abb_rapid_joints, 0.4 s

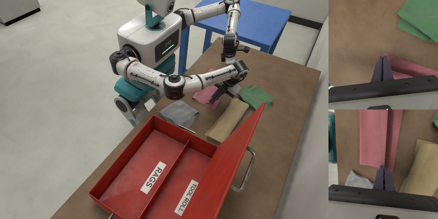R joints 96 6 -92 66 111 -101 -32, 443 -7 40, -31 -3 -95, 95 7 -31, 2. L joints 111 45 -108 117 90 -95 -80, 422 252 41, 10 30 -95, 52 -83 -21, 2. Torso joints 286. Base. Camera 704 -803 904, -38 53 -76, 81 59 1
T_ROB_R: MoveAbsJ [95.5,5.6,-92.0,66.2,110.8,-101.1,-32.4], vmax, fine, tool0;
T_ROB_R: g_MoveTo 1.9;
T_ROB_L: MoveAbsJ [111.1,44.5,-107.8,116.9,90.4,-95.4,-80.2], vmax, fine, tool0;
T_ROB_L: g_MoveTo 1.9;
Set_torso [285.8];
Set_base [0.0,0.0,0.0];

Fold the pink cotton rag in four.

T_ROB_R: MoveAbsJ [93.6,3.7,-92.7,61.3,110.1,-101.4,-35.3], vmax, fine, tool0;
T_ROB_R: g_MoveTo 0.1;
T_ROB_L: MoveAbsJ [110.2,43.3,-110.6,115.7,88.0,-93.2,-83.8], vmax, fine, tool0;
T_ROB_L: g_MoveTo 2.5;
Set_base [-0.1,0.0,0.0];
